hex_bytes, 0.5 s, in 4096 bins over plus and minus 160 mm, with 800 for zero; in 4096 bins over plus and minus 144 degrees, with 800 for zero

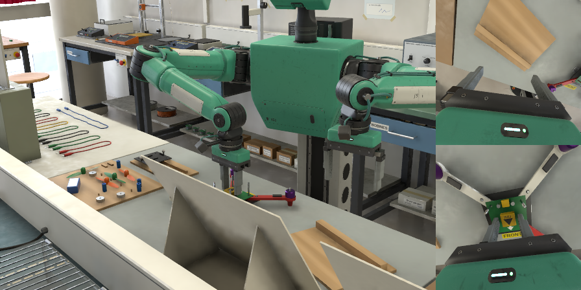R 15 626 1409, 0 100 0, -65 0 76, 42. L 294 509 1171, 0 100 0, -79 0 61, 110. Base. Camera 680, -1 33 94, 100 4 0

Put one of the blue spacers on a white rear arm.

8919075988008017F89ED800800800800800800000800800800
